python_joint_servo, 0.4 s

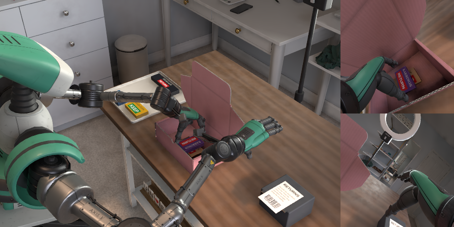R joints 83 73 -70 105 37 -25 50, 671 -291 217, 63 13 -76, 74 16 65, 96, tips 15 -12 123, 21 106 124, 4 106 125, -13 107 122, -28 104 102. L joints 70 13 -60 92 25 -94 62, 584 -18 71, 0 -1 -100, -100 -8 0, 96, tips 14 9 124, 24 -103 125, 6 -103 125, -10 -41 64, -22 -40 58. Torso joints 192. Base. Camera 13 -1014 1042, 36 71 -60, 88 -47 -3
right.servo_j([1.448, 1.267, -1.227, 1.824, 0.645, -0.433, 0.866])
right.gripper.move(0.096)
right.move_thumb(0.015, -0.012, 0.123)
right.move_index(0.021, 0.106, 0.124)
right.move_middle(0.004, 0.106, 0.125)
right.move_ring(-0.013, 0.107, 0.122)
right.move_little(-0.028, 0.104, 0.102)
left.servo_j([1.226, 0.231, -1.052, 1.597, 0.428, -1.635, 1.091])
left.gripper.move(0.096)
left.move_thumb(0.014, 0.009, 0.124)
left.move_index(0.024, -0.103, 0.125)
left.move_middle(0.006, -0.103, 0.125)
left.move_ring(-0.010, -0.041, 0.064)
left.move_little(-0.022, -0.040, 0.058)
torso.move(0.192)
base.move(0.000, 0.000, 0.000)

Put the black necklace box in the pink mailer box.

right.servo_j([1.449, 1.266, -1.226, 1.826, 0.644, -0.437, 0.866])
left.servo_j([1.286, 0.325, -0.962, 1.711, 0.530, -1.738, 1.033])
left.gripper.move(0.074)
left.move_thumb(0.015, -0.004, 0.124)
left.move_index(0.024, -0.092, 0.125)
left.move_middle(0.006, -0.091, 0.125)
left.move_ring(-0.010, -0.041, 0.066)
left.move_little(-0.021, -0.039, 0.059)
